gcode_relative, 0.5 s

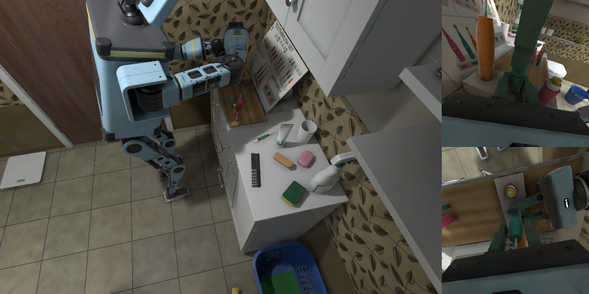R 520 68 116, 2 0 -100, 15 99 1, 35. L 520 70 60, 7 -98 -21, -100 -7 -1, 27. Base. Camera 11 -904 974, 23 50 -84, 92 -39 1

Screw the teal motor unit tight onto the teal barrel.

T1 G91 G1 X0.2 Y0.2 Z0.0 A-0.1 B0.2 C21.7 S23.6
T2 G91 G1 X0.0 Y0.0 Z0.0 A0.0 B0.0 C0.0 S0.0
